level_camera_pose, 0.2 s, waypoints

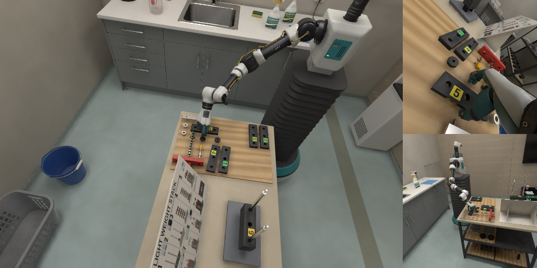R 93 1018 796, -8 100 1, -12 0 -99, 73, tips 15 5 124, 23 90 125, 7 95 125, -10 40 66, -21 39 59. Base. Camera 1048, 6 80 60, 100 -7 0
R523755449492600501488500401073t500500500i500500500m500500500r500500500l500500500 B500500500

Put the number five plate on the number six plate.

R523755450492600501488500401072i500500501m500498500
